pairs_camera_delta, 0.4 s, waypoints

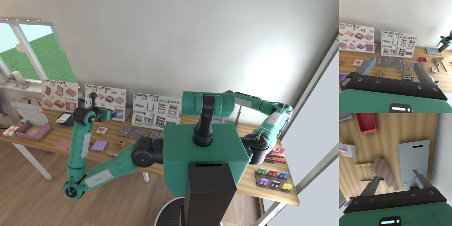R 425 45 1383, -6 84 54, 19 -52 83, 97. L -322 -12 957, 28 -12 95, 95 20 -26, 110. Base. Camera 1096, -2 -76 -65

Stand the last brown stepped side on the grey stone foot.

R: position x=-1 y=+16 z=-18 rotation rx=+1.0 ry=-11.5 rz=+13.5 grip=-1 | L: position x=+0 y=+0 z=+0 rotation rx=+0.0 ry=-0.1 rz=+0.1 | base forward=+0 left=+0 turn_left=+0.0
